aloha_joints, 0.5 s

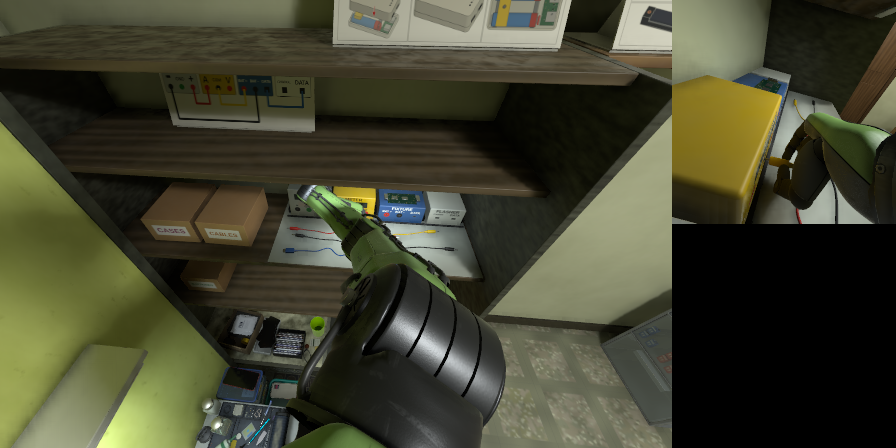R joints 24 47 49 -103 140, 331 -678 978, 1 -35 -94, -96 -25 9, 1, tips 17 34 106, 19 55 108, 7 45 63, -10 43 56. Torso joints 852. Base. Head -63 45. Camera 87 -72 1610, 33 -63 -71, -89 -46 0
[0.418, 0.821, 0.862, -1.804, 2.440, 0.01, 0.017, 0.034, 0.106, 0.019, 0.055, 0.108, 0.007, 0.045, 0.063, -0.010, 0.043, 0.056, 0.852, 0.000, 0.000, 0.000, -1.093, 0.787]

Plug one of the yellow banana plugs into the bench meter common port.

[0.410, 0.824, 0.869, -1.792, 2.428, 0.00, 0.019, 0.050, 0.098, 0.022, 0.040, 0.099, 0.006, 0.045, 0.064, -0.010, 0.043, 0.056, 0.852, 0.000, 0.000, 0.000, -1.091, 0.786]
